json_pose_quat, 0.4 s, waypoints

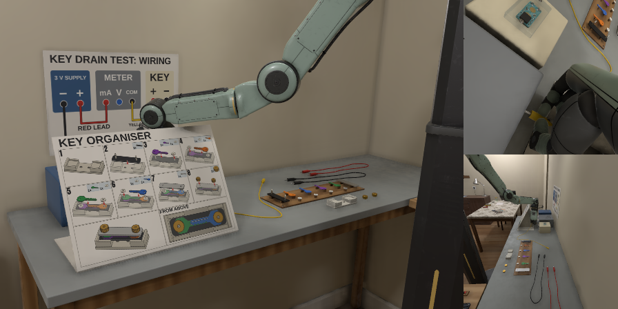R 586 118 837, 11 33 -94, -48 -81 -34, 0, tips 22 44 128, 25 66 131, 8 54 76, -13 51 68. Base. Camera -134 1056 1265, 47 -85 -23, -87 -49 3
{"arm": {"position": [0.586, 0.118, 0.837], "rotation": [0.176, -0.951, 0.254, -0.010], "gripper": 0.000, "thumb": [0.022, 0.044, 0.128], "index": [0.025, 0.066, 0.131], "middle": [0.008, 0.054, 0.076], "ring": [-0.013, 0.051, 0.068]}, "base": [0.000, 0.000, 0.000]}

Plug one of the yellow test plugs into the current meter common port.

{"arm": {"position": [0.595, 0.115, 0.837], "rotation": [0.176, -0.951, 0.253, -0.009], "thumb": [0.026, 0.065, 0.116], "index": [0.030, 0.044, 0.115]}, "base": [0.000, 0.000, -0.001]}
